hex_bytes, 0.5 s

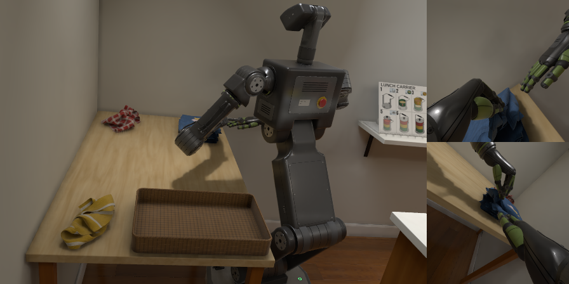R 260 696 1844, -27 96 7, -96 -27 4, 30, tips 55 104 75, 27 144 97, 4 153 102, -18 145 97, -40 123 85. L 99 624 1786, -3 79 61, 8 61 -79, 0, tips 15 -46 125, 22 -51 126, 1 -51 128, -13 -47 122, -28 -49 109. Base. Camera 722, 5 38 93, 99 -13 0

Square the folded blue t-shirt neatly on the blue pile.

800800800800800800B1B80080080080080080080080080080080080080080080079574F7A1800800800FFF800800800800800800800800800800800800800800800800800800
